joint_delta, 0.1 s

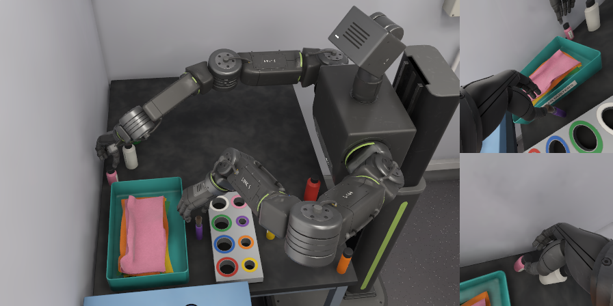R joints 95 4 -105 45 -113 72 -83, 724 -76 106, 13 14 -98, 71 -70 0, 35, tips 12 15 104, 17 63 105, 4 63 106, -11 63 102, -23 65 91. L joints 121 44 -122 126 62 -65 90, 487 137 125, 0 0 -100, -100 0 0, 27, tips 12 -20 105, 18 -59 106, 3 -59 105, -11 -59 103, -24 -61 92. Torso joints 609. Base. Camera 510 853 1107, -10 -68 -73, -99 12 3

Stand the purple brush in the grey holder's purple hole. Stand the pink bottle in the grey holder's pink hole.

R499498499497498501508500t500500500i500500500m500500500r500501500l500500500 L503500496503501502502501t499500500i500500500l500500500 B500500500
